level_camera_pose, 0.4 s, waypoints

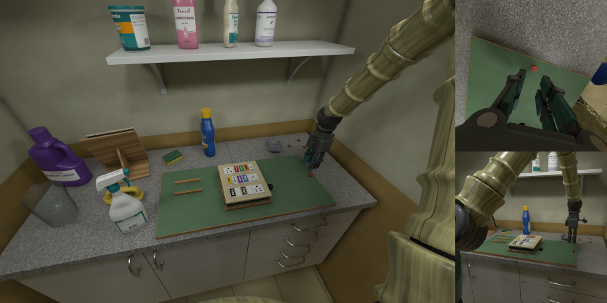R 382 552 629, -2 100 -1, 24 0 -97, 29. Base. Head -15 38. Camera 658, 0 61 79, 100 0 0
R595638407498600499524500403029 B500500500 E500500

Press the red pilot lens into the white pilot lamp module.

R603645409499600499525499403029
